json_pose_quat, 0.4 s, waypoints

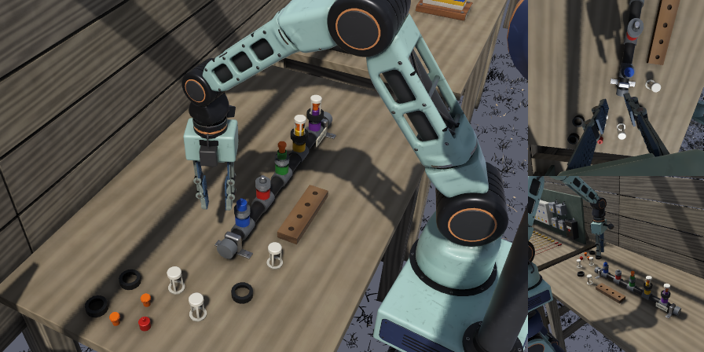R 503 60 164, 0 0 -100, -88 -47 0, 37. Base. Camera -74 765 1004, 41 -63 -65, -84 -54 -1
{"arm": {"position": [0.503, 0.060, 0.164], "rotation": [0.000, 0.858, -0.513, 0.003], "gripper": 0.037}, "base": [0.000, 0.000, 0.000]}

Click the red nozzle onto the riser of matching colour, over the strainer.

{"arm": {"position": [0.511, 0.208, 0.135], "rotation": [0.000, 0.905, -0.425, 0.000]}}
